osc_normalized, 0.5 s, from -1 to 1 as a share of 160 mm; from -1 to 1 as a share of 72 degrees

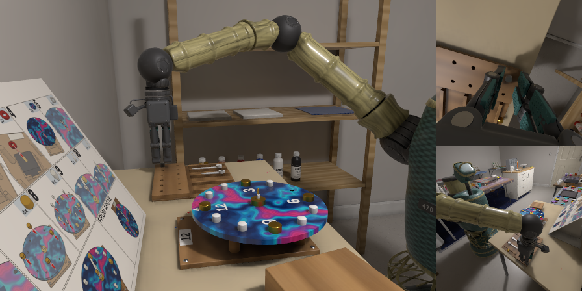R 839 -248 49, -1 -1 -100, -9 -100 1, 26. Camera 889 598 284, -23 -94 -25, -97 24 -2

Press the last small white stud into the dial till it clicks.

[-0.003, 0.007, -0.080, 0.000, 0.000, 0.000, 0.69]
